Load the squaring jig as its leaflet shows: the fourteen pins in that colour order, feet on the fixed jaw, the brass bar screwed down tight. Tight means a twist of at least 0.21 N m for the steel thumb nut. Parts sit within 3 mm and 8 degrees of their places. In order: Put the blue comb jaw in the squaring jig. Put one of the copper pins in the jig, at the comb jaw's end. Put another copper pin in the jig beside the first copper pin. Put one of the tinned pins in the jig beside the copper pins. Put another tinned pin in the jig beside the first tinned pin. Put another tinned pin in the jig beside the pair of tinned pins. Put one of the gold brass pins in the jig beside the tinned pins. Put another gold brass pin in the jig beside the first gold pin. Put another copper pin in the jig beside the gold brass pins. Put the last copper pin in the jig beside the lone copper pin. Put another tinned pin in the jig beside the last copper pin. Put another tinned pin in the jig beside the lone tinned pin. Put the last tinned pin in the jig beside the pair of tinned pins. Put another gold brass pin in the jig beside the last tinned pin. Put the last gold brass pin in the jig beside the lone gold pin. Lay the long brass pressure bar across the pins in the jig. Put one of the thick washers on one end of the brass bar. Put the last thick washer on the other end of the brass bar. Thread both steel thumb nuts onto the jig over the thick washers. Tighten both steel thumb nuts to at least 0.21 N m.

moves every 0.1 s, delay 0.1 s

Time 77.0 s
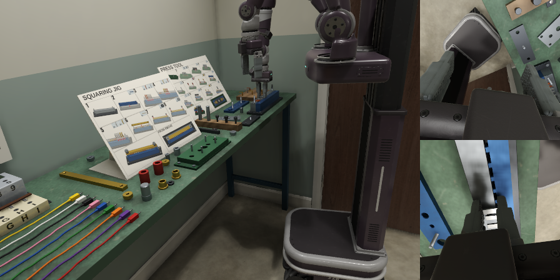C522 R558600625499600501587501450021e574475619 L536557542500600500464500593094e575445522

R501499500
hold
R501499500500500500510
hold
hold
hold
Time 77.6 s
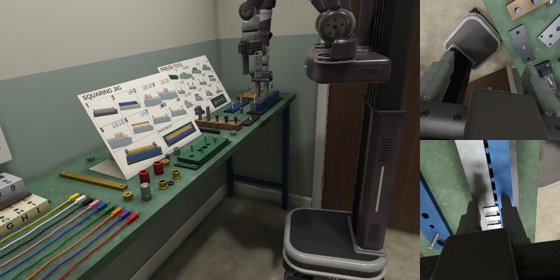C522 R558600625499600501587502450031e574475619 L536557542500600500464500593094e575445522

R499496510
R497490528
R495490543500500499500
R495495550
R494499553499500499500
